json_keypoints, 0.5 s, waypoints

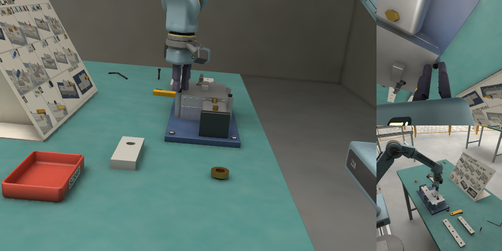R 615 -78 91, 0 0 -100, 73 68 0, 16. Base. Camera 571 902 317, 1 -95 -31, -100 -4 8
{"arm": {"points": [614.9, -77.9, 210.6, 602.1, -90.2, 90.6, 628.0, -65.8, 90.6]}, "base": [0.0, 0.0, 0.000]}

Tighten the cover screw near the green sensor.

{"arm": {"points": [606.3, -77.2, 210.4, 612.6, -93.8, 90.4, 600.1, -60.5, 90.4]}, "base": [0.0, -0.1, 0.000]}
